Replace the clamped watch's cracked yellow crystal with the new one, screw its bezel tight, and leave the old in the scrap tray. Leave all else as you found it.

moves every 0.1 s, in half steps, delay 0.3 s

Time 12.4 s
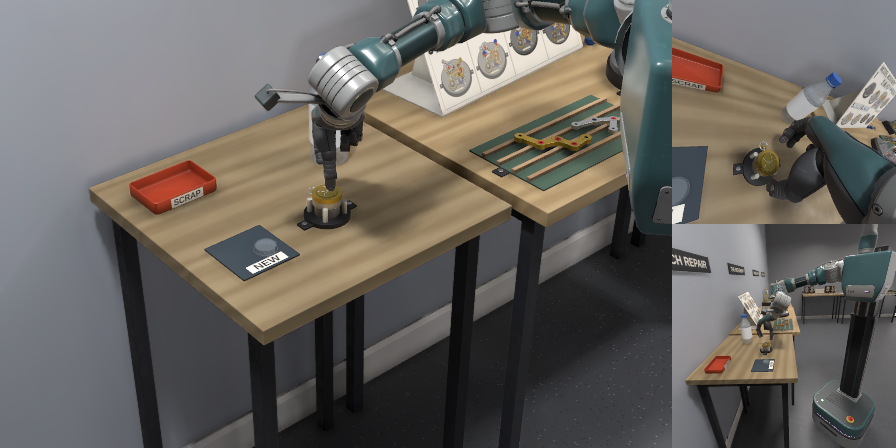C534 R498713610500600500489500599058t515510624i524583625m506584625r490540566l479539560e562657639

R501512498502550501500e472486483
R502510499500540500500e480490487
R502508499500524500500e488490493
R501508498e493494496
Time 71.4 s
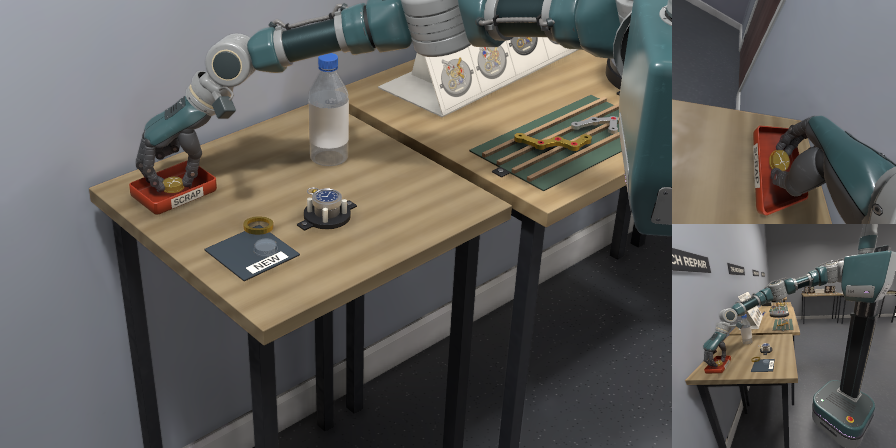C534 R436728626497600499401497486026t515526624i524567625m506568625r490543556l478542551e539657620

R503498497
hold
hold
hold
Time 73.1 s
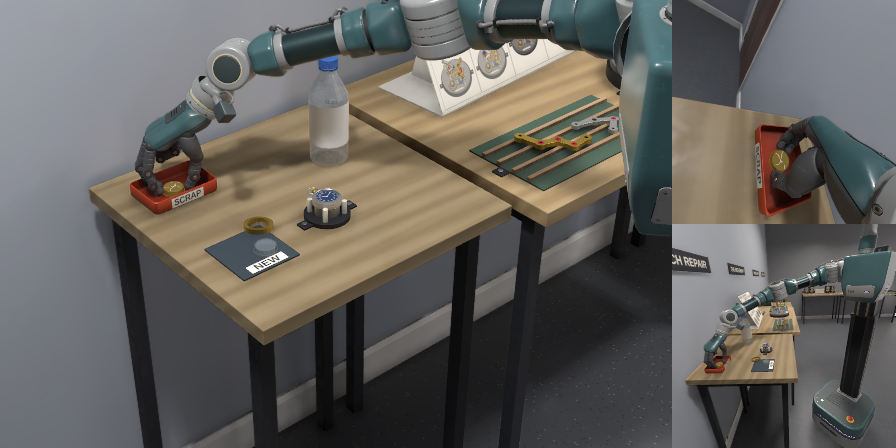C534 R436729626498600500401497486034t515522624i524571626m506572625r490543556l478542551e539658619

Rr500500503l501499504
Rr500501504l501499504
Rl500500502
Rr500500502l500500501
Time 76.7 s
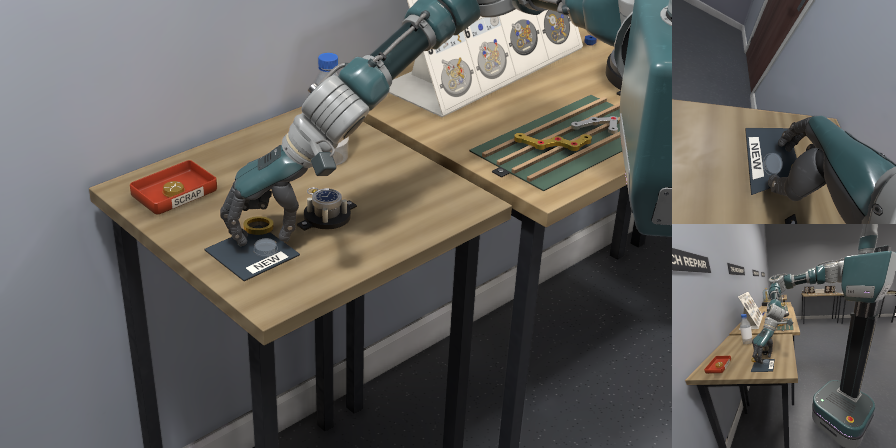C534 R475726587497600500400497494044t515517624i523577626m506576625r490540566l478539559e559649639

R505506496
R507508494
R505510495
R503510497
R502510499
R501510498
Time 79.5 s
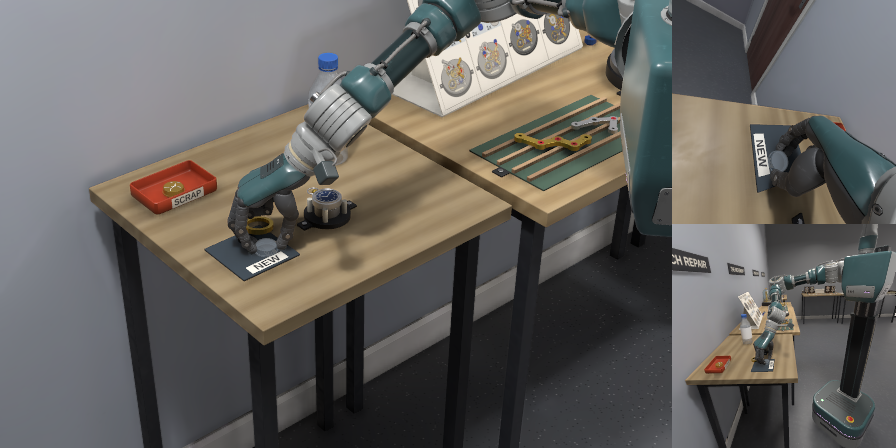C534 R476730586498600500400498494026t515524624i524566625m507566625r490540561l479539555e559651639

hold
R501498498r499501498l500501498
R501496498
R501494498
R501492498r500502499l500501499
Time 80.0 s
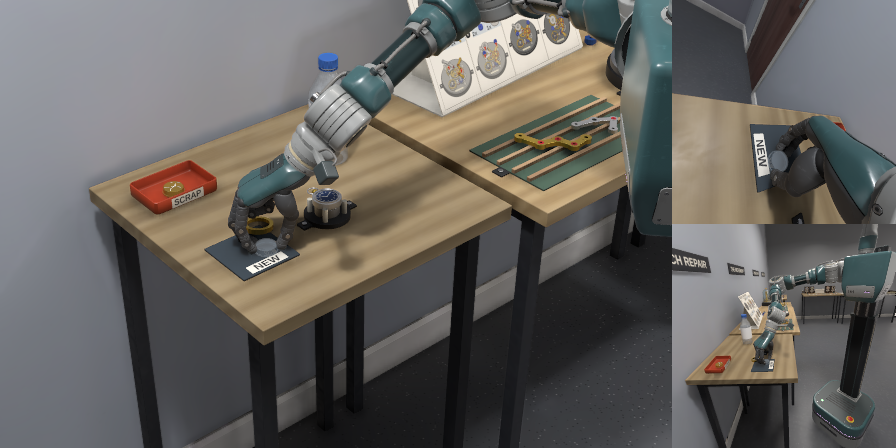C534 R476730586498600500400498494025t515525624i524566625m506565625r490541558l479540553e559651639

R502488499
R502486499
hold
R501496498
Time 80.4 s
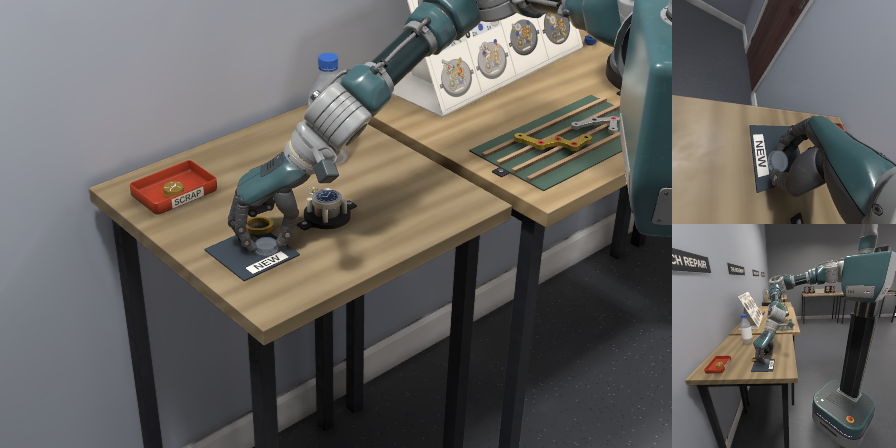C534 R476729586498600500400498494025t515525624i524566625m506565625r490542556l478542551e559651639

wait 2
R501492498
R501482498
R505460503
R513444511
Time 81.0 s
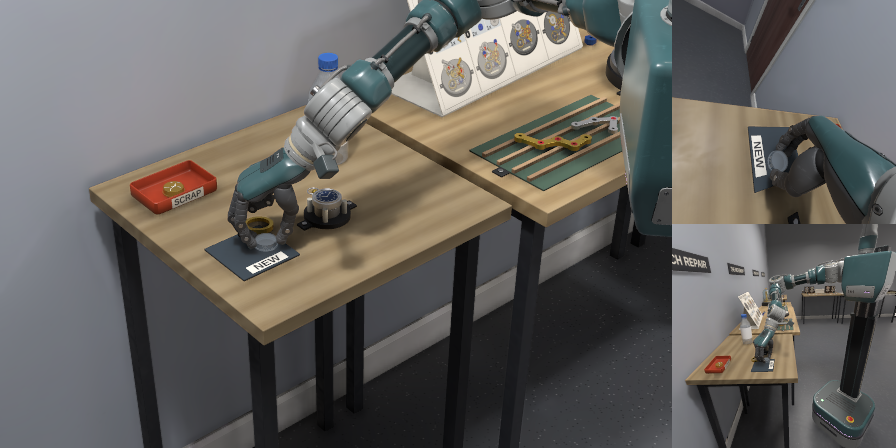C534 R476727586497600500400497494025t515525624i524566625m506565625r490543555l478542551e560650639

R535448534
R554466558t500512497
R566486573
R568494572
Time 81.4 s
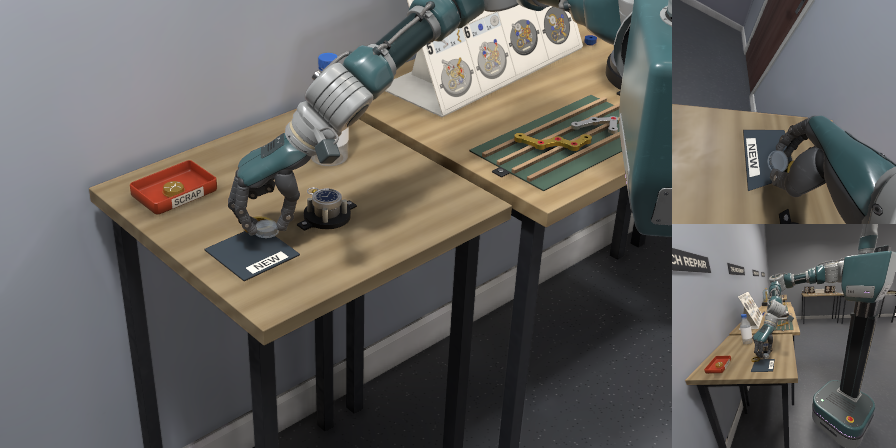C534 R476722587497600500400497494025t515525624i524566625m506565625r490543555l478542551e562647641

R562502564
R553504554
R538512537499500498500
R525518522
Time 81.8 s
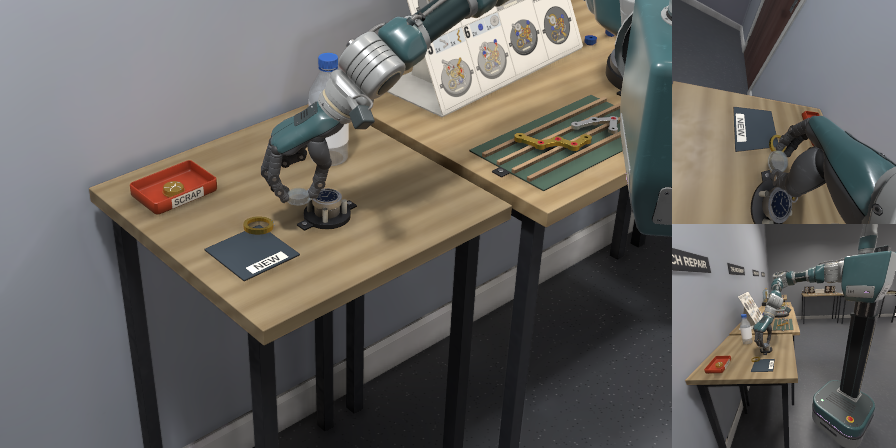C534 R489716601497600500400497494025t514525624i524566625m506566625r490543555l478542551e579643648

R511514509
R505506503
hold
hold
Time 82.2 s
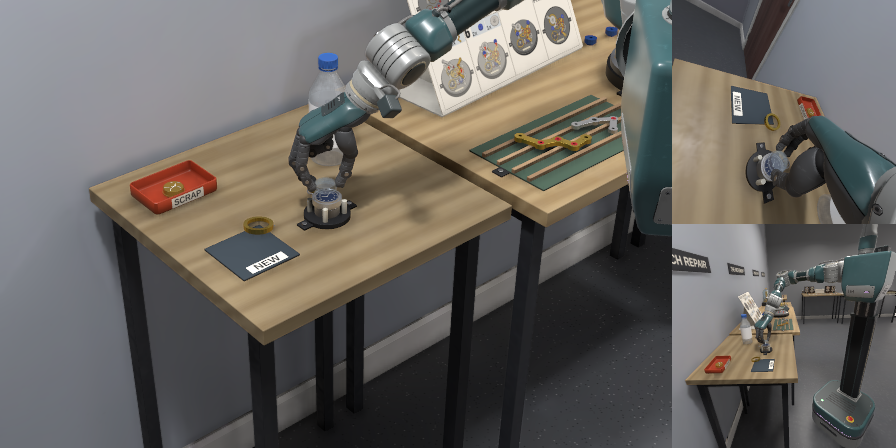C534 R497718610498600500400498494025t514525624i524566625m506566625r490543555l478542551e589642651

hold
R501500498
R501504496
R503508495
R503510497
R501510498
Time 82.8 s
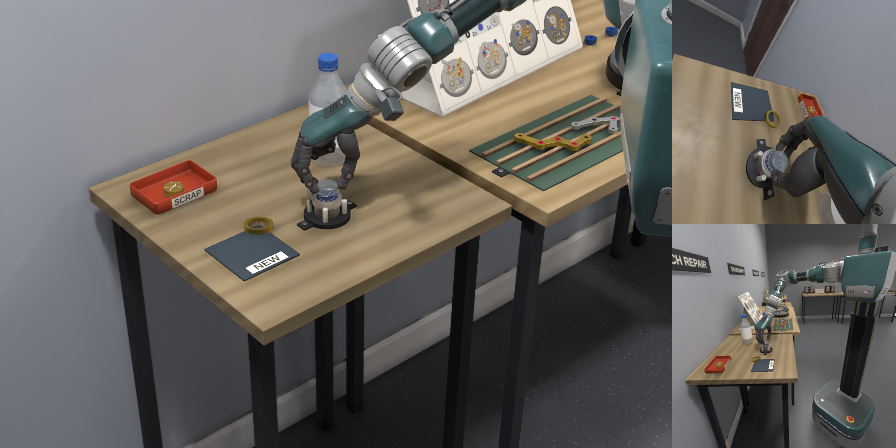C534 R498719610498600500400498494025t514525624i524566625m506566625r490543555l478542551e590642651

R501510498e494496500
R501498498e500498500
Re506506500
hold
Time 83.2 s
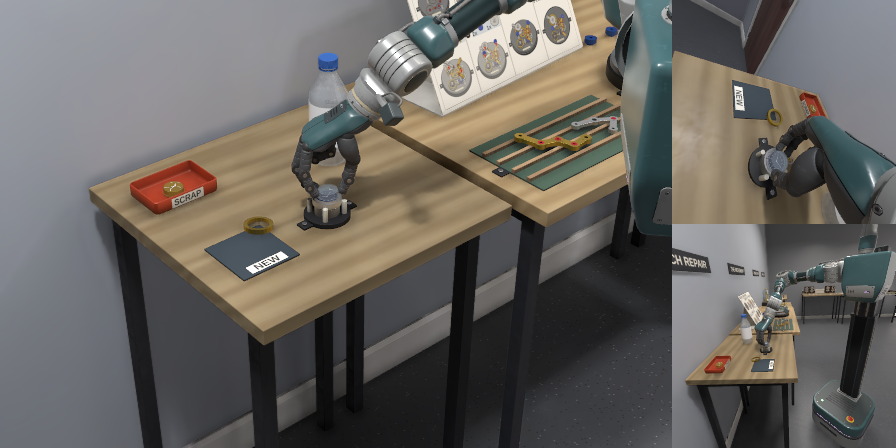C534 R498721610498600500400498495025t514525624i524566625m506565625r490543555l478542551e589643651

Rt502513497m501495498
hold
hold
Rt502511498
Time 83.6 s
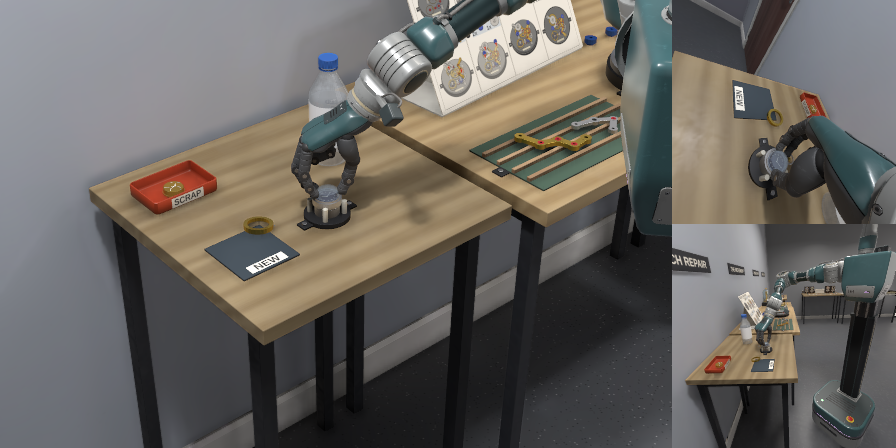C534 R498721610498600500400498494025t514525624i524566625m506566625r490543555l478542551e589643651

Rt501505499i499497499m500498499
Rt499500500i500501500m499500500
Rt500499500m500501500
Rt500499500i500501500m500502500
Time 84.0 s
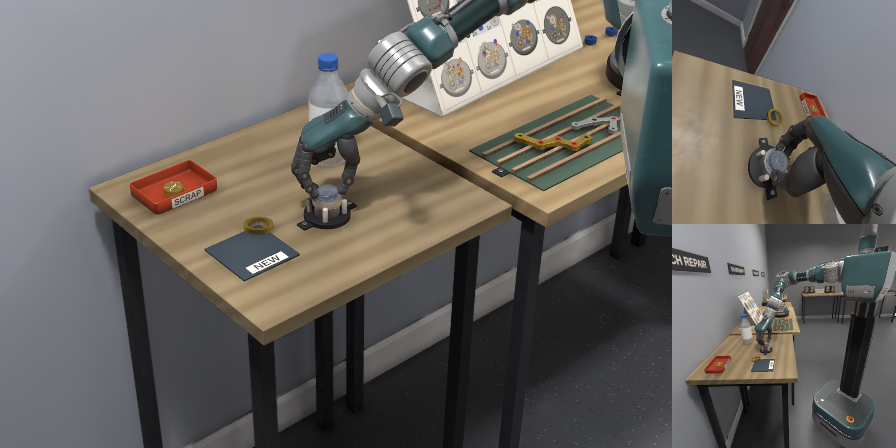C534 R498721610498600500400498494025t515525624i524566625m507566625r490543555l478542551e589643651

Rt500498500i500502500m500502500
Rt500497500i500503500m500503500
Rt500495500i500507500m500507500r500499502l500499501
Rt500497500r500498506l501498505
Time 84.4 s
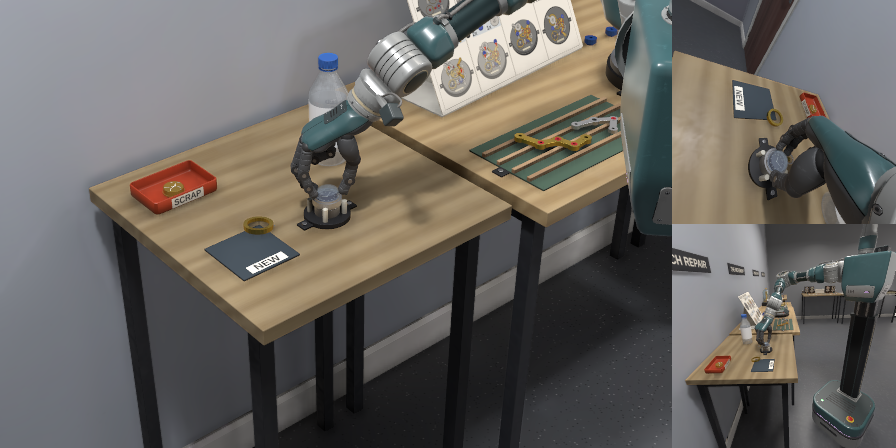C534 R498721610498600500400498494029t515523624i524567626m507567625r490543555l478542551e589643651

Rt500499500r500498504l501497505
Rr500499506l501498505
Rr500499505l500500503
Rr500499505l500501503
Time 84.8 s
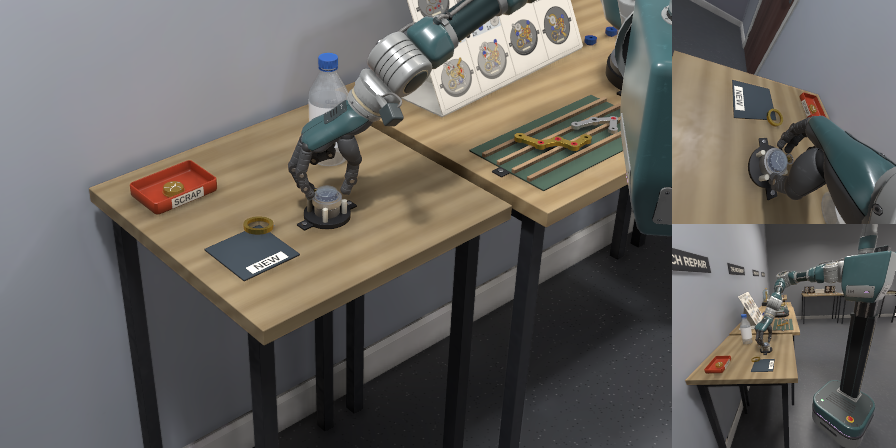C534 R498721610498600500400498495039t515519624i524574626m507574625r490542558l478541552e589643651

Rr500500502l500500502
Rr500500501
hold
R501496498l501500501
